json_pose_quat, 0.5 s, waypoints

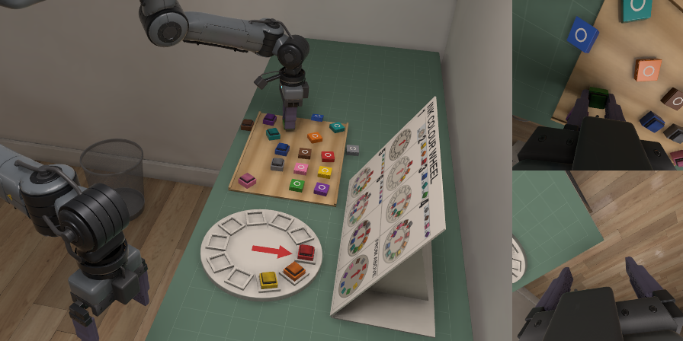R 349 -259 957, 0 0 -100, 0 -100 0, 94. L 196 556 828, 0 0 -100, 62 -78 0, 31. Base. Camera 790 -589 1641, -41 68 -61, 85 53 2
{"right": {"position": [0.349, -0.259, 0.957], "rotation": [0.000, -1.000, 0.000, 0.000], "gripper": 0.094}, "left": {"position": [0.196, 0.556, 0.828], "rotation": [0.000, 0.944, 0.329, -0.001], "gripper": 0.031}, "base": [0.000, 0.000, 0.000]}

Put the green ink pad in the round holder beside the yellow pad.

{"left": {"position": [0.220, 0.488, 0.875], "rotation": [-0.001, 0.957, 0.289, -0.001], "gripper": 0.020}}
